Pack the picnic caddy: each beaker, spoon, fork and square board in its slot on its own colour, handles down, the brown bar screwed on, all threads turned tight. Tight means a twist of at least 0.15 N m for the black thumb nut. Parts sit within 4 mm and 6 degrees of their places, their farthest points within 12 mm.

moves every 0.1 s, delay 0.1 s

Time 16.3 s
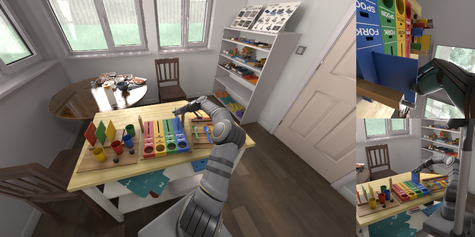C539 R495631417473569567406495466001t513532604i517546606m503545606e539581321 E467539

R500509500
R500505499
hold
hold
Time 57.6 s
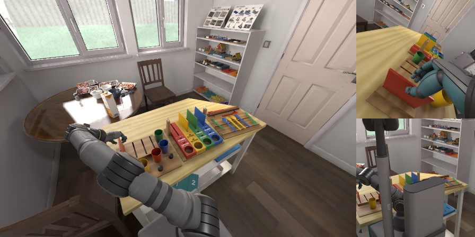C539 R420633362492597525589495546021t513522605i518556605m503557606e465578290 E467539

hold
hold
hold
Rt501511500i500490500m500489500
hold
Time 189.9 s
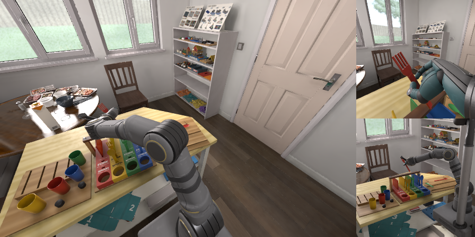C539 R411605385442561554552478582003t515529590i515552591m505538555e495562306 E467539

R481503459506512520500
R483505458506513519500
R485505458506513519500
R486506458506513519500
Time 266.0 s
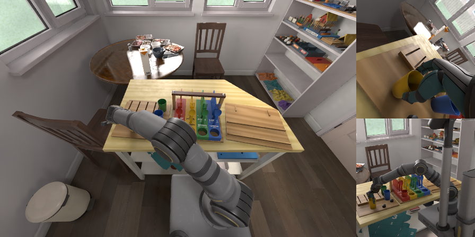C551 R431643357500600500491500600047t512509604i518569605m504570605e495568288 E500552

hold
R501498500
R501494500
R502489500
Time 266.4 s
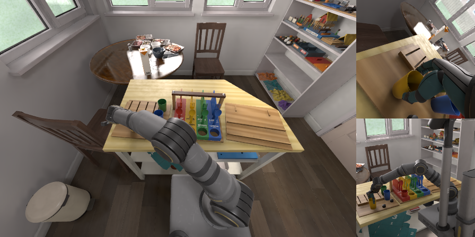C551 R431642357500600500491500600047t512509604i518569605m504570605e495568288 E500552

R505481500500502500500
R511474499500504500500
R525470498500509500500
R540469496500514500500
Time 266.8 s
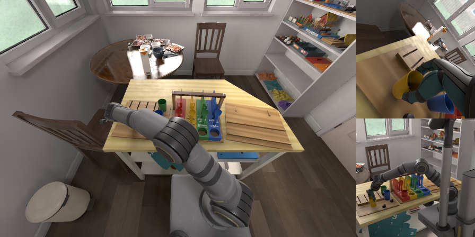C551 R432637357500600500492500600047t512509604i518569605m504570605e497566287 E500552

R554471495500519500500
R562473494500522500500
R565475493500523500500
R567476493500523500500
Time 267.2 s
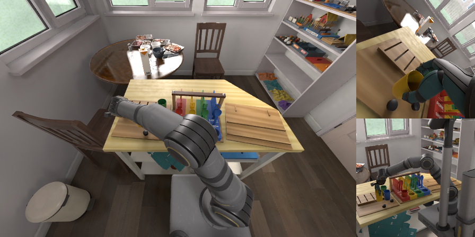C551 R447628356500600500511500599047t512509604i518569605m504570605e506557282 E500552

R567476493500524499500
R568476494499524499500
R567476494499524499500
R568477494499524500500
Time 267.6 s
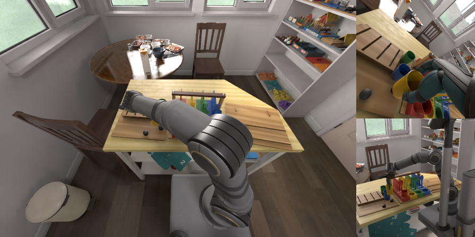C551 R471619353499600500540500592047t512509604i518569605m504570605e520549275 E500552

R567482493500524499500
R568488493500524499500
R567496493500524499500
R565505494500524499500
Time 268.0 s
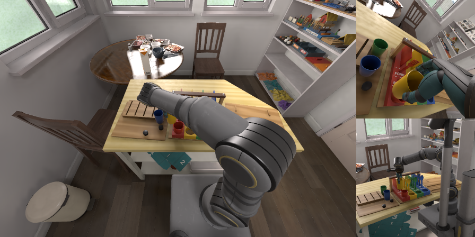C551 R494613351500600500564500577047t512509604i518569605m504570605e530546270 E500552

R556518495499521500500
R545529496499516500500
R529533497500510500500
R516532498500505499500
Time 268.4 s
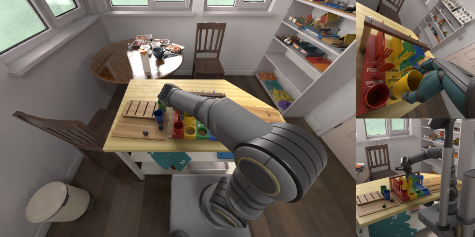C551 R510618349499600500579501562047t512509604i518569605m504570605e533546269 E500552

R506522499
R502513500
hold
hold
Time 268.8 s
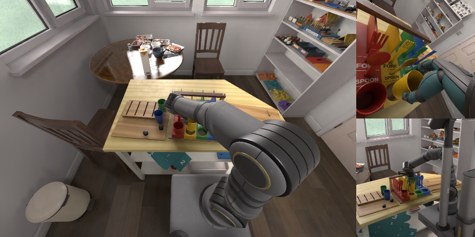C551 R514627348500600500581500558047t512509604i518569605m504570605e531546270 E500552

hold
hold
R501504501500500501500
R501510501501500502500
R501518501501500503500
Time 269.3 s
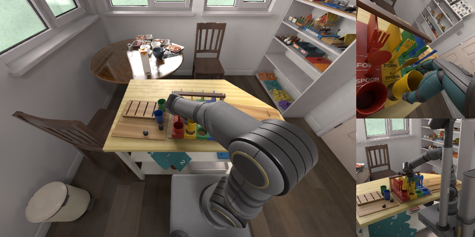C551 R514627348500600500581500558047t512509604i518569605m504570605e531546271 E500552

R501522501502500504500
R501523501
R501523500
R500521500
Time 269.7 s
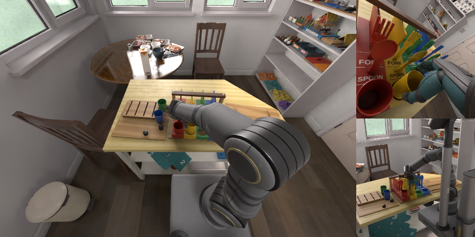C551 R514636349496600502581502558047t512509604i518569605m504570605e529547273 E500552

R500519500
R501514500
R501510501
hold
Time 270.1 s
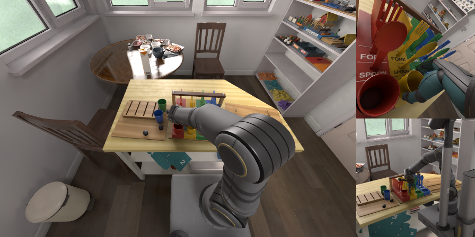C551 R514641349496600502581502558047t512509604i518569605m504570605e527547275 E500552

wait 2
Rt501509499i500494499m500497500
Rt500503500i500498500m500499500
Rt500499500i500501500m500501500
Rt500499500i500502500m500501500
Rt500498500i500502500m500502500
Rt500498500i500503500m500503500
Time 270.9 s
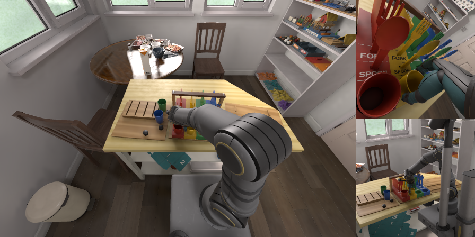C551 R514642349496600502581502558051t512507604i518570605m504571605e526547275 E500552

Rt500494500i500506500m500506500
Rt500492500i500508500m500508500
Rt500494500i500507500
hold
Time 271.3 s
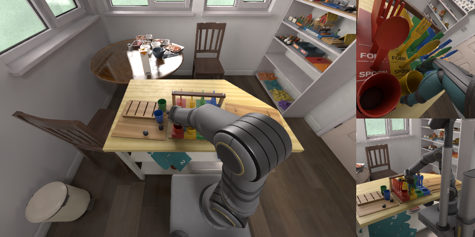C551 R514642349496600502581502558065t512500604i518578605m503578605e526547275 E500552

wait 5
R501498500
R501491500
R500482500
R500468500
